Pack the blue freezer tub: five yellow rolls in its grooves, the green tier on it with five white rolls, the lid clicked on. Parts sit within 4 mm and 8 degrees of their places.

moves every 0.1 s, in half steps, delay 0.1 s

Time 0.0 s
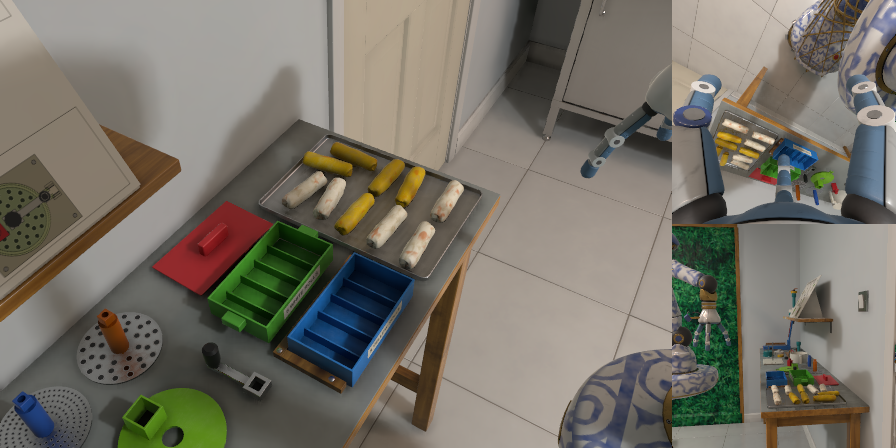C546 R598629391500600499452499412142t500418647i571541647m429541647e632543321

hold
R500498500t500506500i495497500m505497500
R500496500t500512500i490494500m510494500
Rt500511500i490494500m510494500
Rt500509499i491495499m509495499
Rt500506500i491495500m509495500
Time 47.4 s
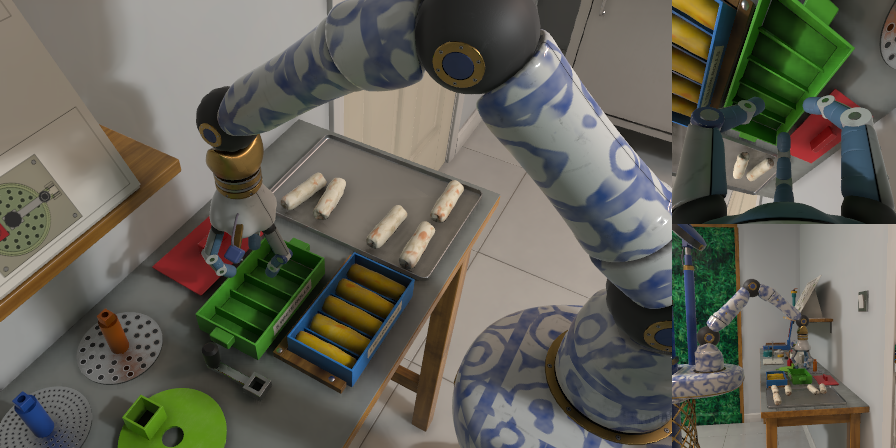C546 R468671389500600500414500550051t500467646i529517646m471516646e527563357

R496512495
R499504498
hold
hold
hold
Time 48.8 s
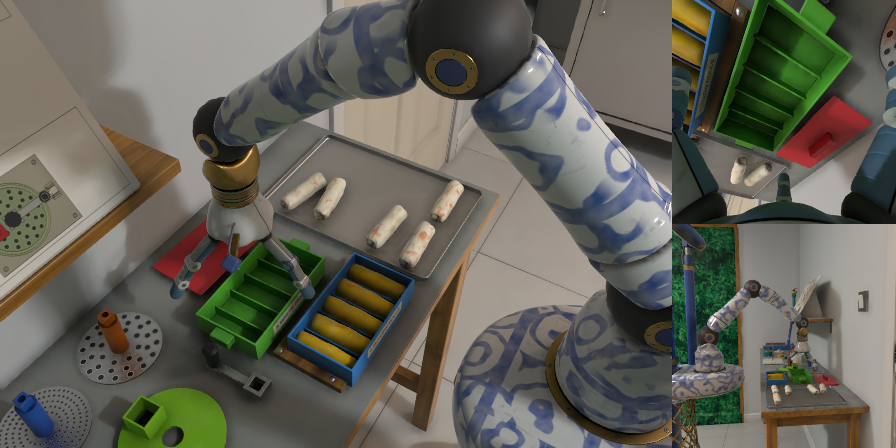C546 R467673388500600500414500550142t500395632i594554630m406554630e526564357

Rt500498497
R500500500t500502501i497498502m503499502
R499504502t500509507i491495506m509495506
R499510502t500512510i489494508m512494509
R499516502t500512509i489494508m511494508
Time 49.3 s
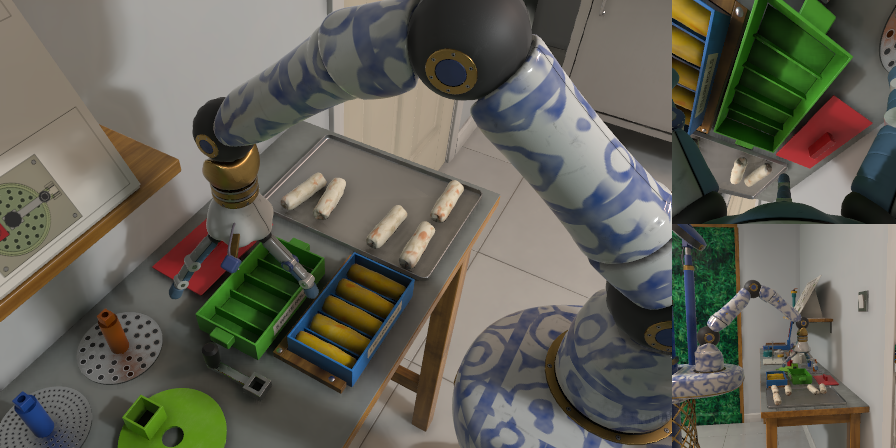C546 R467673388500600500414500550142t500394629i592553631m408553632e525564357

R501520502t500502501i499499501m501500500
R500524500t500503502i495497503m504497502
R500524500t500500501i497498502m502498502
R500520500t500503503i495497504m503498503
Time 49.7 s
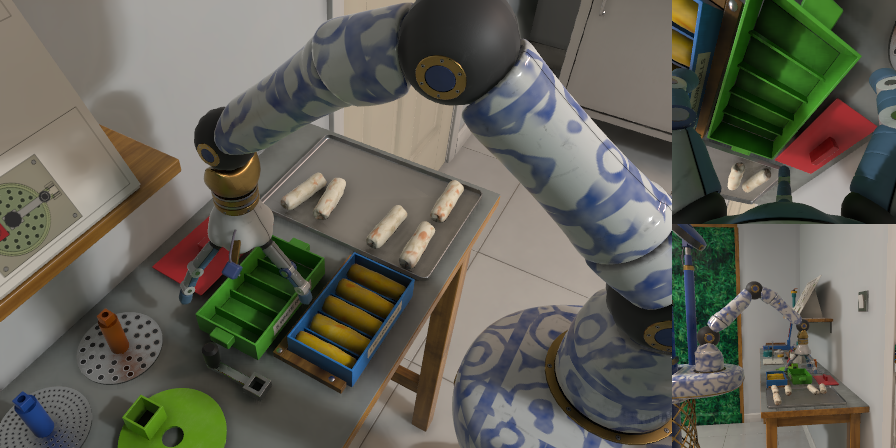C546 R467678389500600500414500550142t500403637i583548637m417548637e523567358

R500514500t500504503m502499503
R500508500t500502501i499500500m501499501
Rt500504502i496498502m505497503
Rt500501500i499500500m503498501
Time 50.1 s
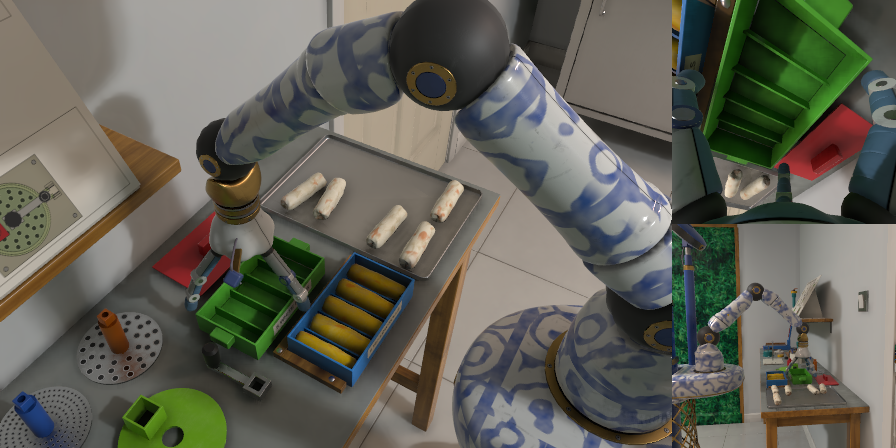C546 R467681389500600500414500550142t500407640i580546640m420546640e522568359

Rt500503501i497498502m505497503
Rt500500501i502501500m500500501
Rt500506504i497498503m505498503
Rt500510506i492495505m509495504
Rt500512505i490494505m510494504
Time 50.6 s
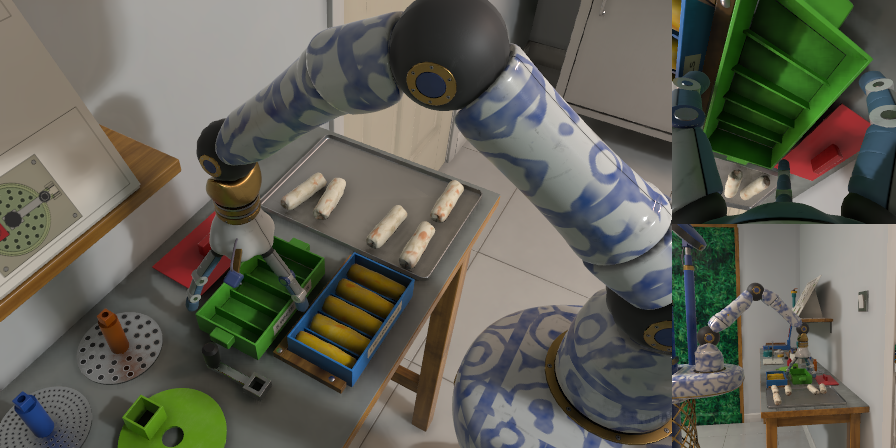C546 R467681389500600500414500550142t500411643i578545642m425544644e522568359

Rt500509503i490494504m507496502
Rt500499500i492496502m506496501
R500500500t500492497i494497501m501499500
Rt500496499i498498501m503498501
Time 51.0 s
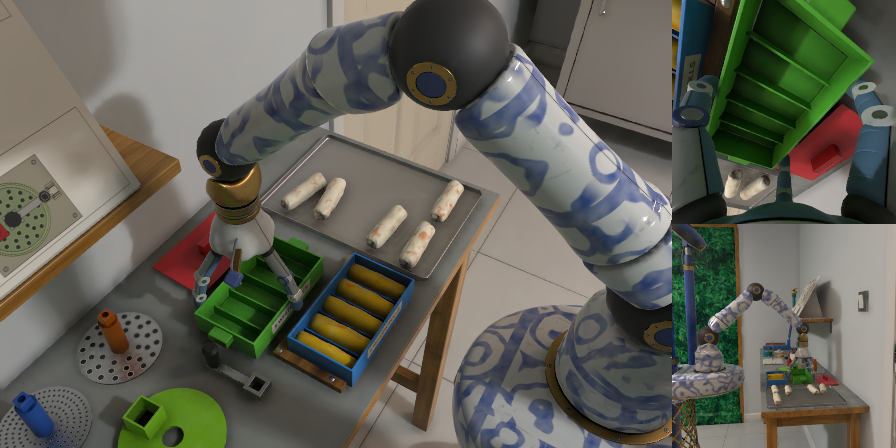C546 R467681389500600500414500550141t500416645i566538647m434538646e522568359

Rt500506502i491494502m510494502
Rt500513505i485491503m516491503
Rt500512504m515491502
Rt500513504i490492501
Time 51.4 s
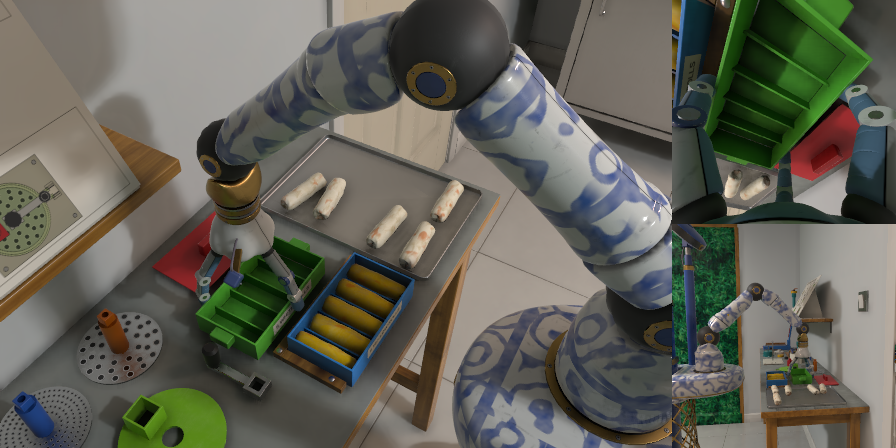C546 R467681389500600500414500550130t500417646i558536648m442536648e522568359

R500496500t500512504i494492501m506491501
R500474500i496491501m504491501
R502446499m504490501
R510420497i497490501
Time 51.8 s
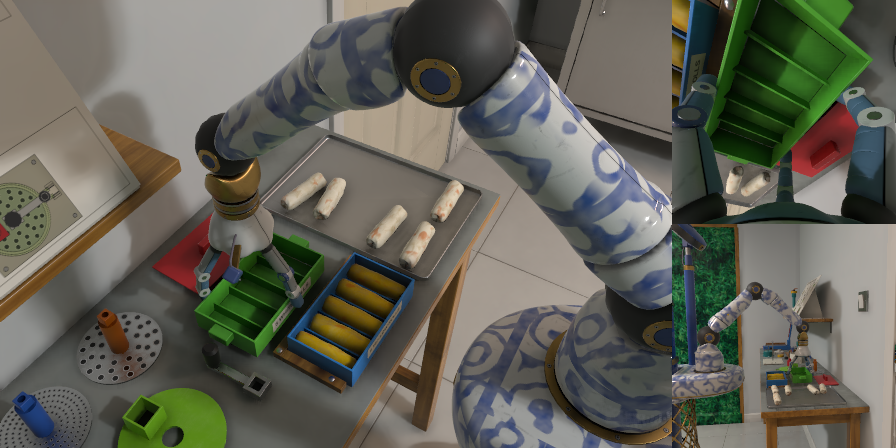C546 R467675389500600500414500550128t500417646i556536648m444535648e525565358

R521408494t500512504m503490501
R552424486500502500500i498491500m502490500
R585452476t500511504i499491500m501490500
R602482472499502498500i500491500m500490500
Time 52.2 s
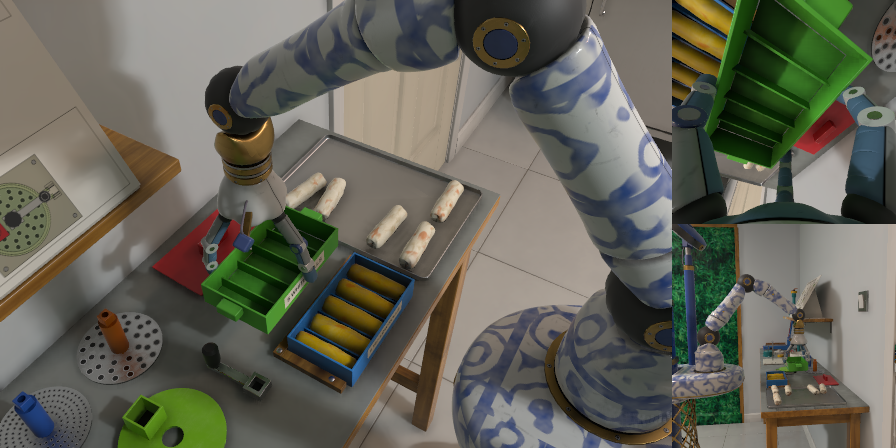C546 R477661386499600500414499551128t500416646i556535648m444535648e538554353

R602502472499502498500i501492500m499492500
R590522473499504498500
R577534477t500513504i500491500m501491500
R552538486
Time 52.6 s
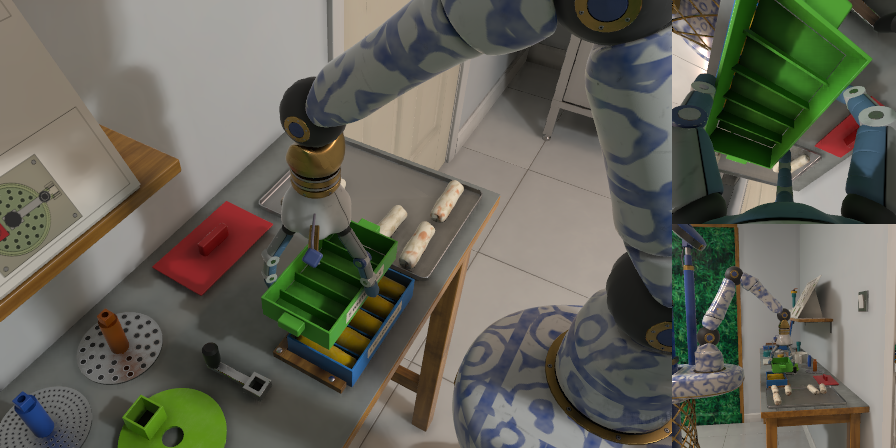C546 R495663380499600500415499552129t500416646i557535648m444534648e548548351

R529534492
R512522497t500512504i501493501m500492501
R504506499t500510503i502495500m498494500
Rt500508503i503497500m497496500
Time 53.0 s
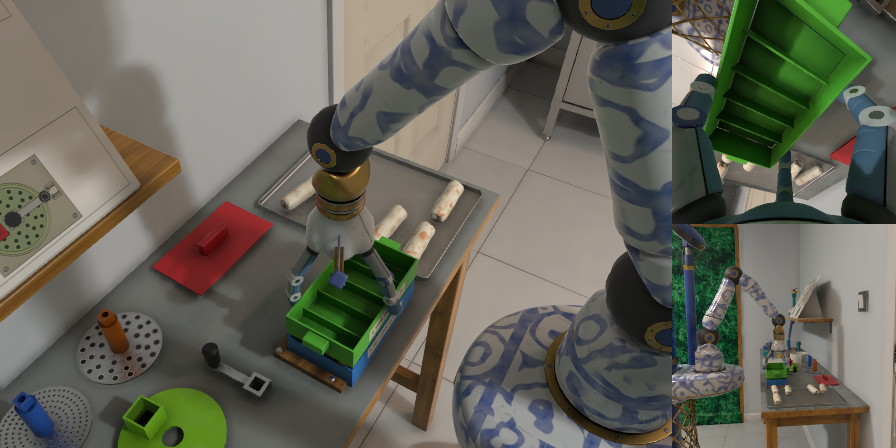C546 R500669379500600500415500553129t500416645i557534648m444534648e549548351

Rm497497500
Rt500506503i504498500m497498500
R499502502498500499500
R497506503t500509503i502496500m499495500
R497508503t500514504i495491501m504491501
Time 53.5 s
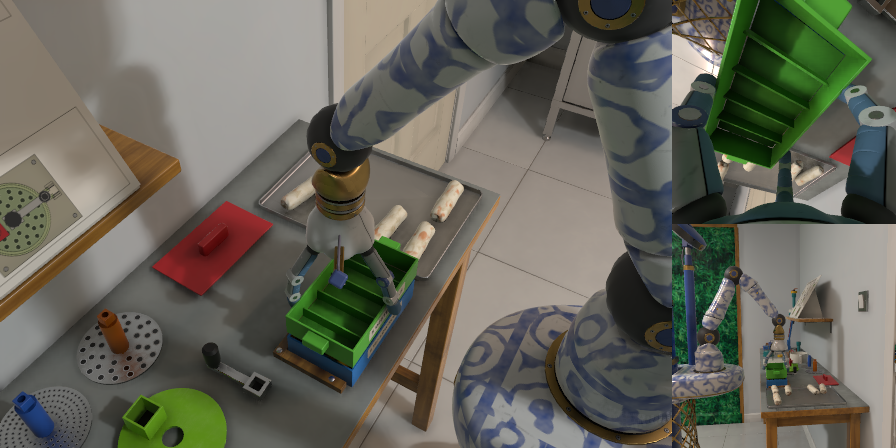C546 R500669379501600499415501553132t500416646i559536648m442535648e548548351

R500506500499500498500t500515504i494490501m505490501
R500506500t500513504i494490501m505490501
R500508500i495490501
R500506500i496490501m504490501
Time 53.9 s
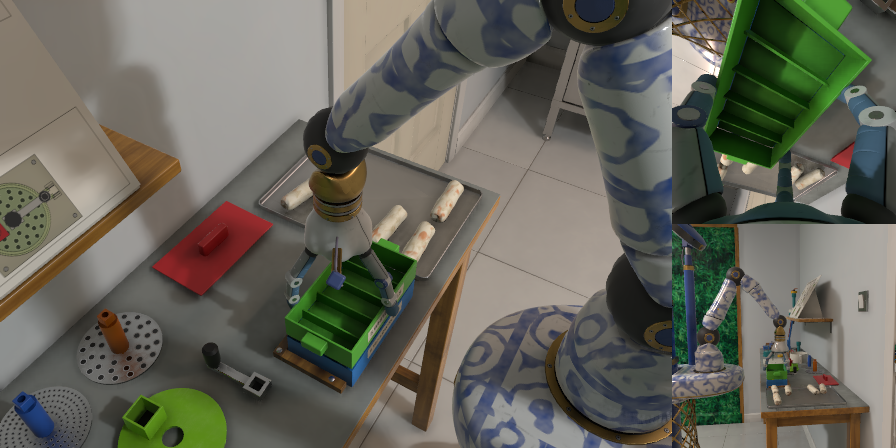C546 R500671379502600499415502553129t500417646i558535648m443535648e547549352

R500506500t500512504i497491501m503491501
Rt500511504i498491501m501491501
Ri499492501
Rm501492501
